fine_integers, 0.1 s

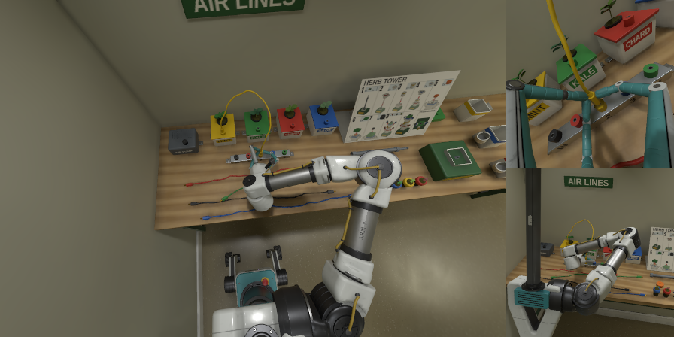R 713 -91 58, 90 -13 -42, -43 -41 -80, 9, tips 0 -9 164, 12 9 169, -7 -3 163. Base. Camera 314 -12 848, 36 -4 -93, -12 -99 0
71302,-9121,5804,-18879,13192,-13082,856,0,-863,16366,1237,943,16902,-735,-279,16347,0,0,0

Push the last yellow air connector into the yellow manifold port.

71302,-9115,5078,-18894,13201,-13071,1659,0,864,15237,-1650,-958,14522,1514,-829,14899,2,16,0
